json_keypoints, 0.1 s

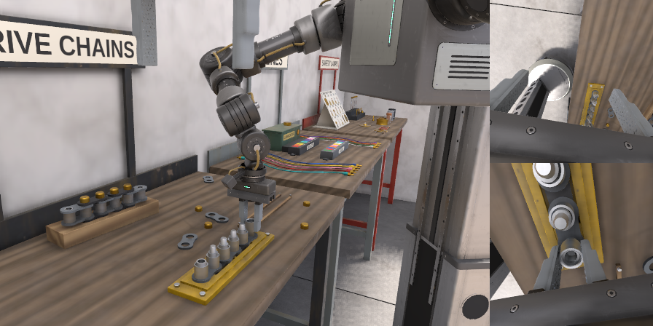R 349 -117 51, 0 0 -100, 83 -55 0, 26. L 481 380 448, -1 0 -100, 77 -64 0, 110. Base. Camera 470 760 440, -11 -96 -25, -99 11 3
{"right": {"points": [348.9, -116.6, 170.6, 329.2, -103.9, 50.7, 367.9, -129.5, 50.6]}, "left": {"points": [481.5, 380.5, 568.1, 530.6, 338.2, 447.9, 431.1, 421.9, 448.2]}, "base": [0.0, 0.0, 0.000]}

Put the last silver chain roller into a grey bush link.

{"right": {"points": [348.7, -116.4, 165.5, 340.1, -111.0, 45.5, 357.2, -122.3, 45.5]}, "left": {"points": [481.4, 380.3, 568.1, 530.6, 338.1, 448.0, 431.0, 421.7, 448.2]}, "base": [0.2, 0.0, 0.000]}
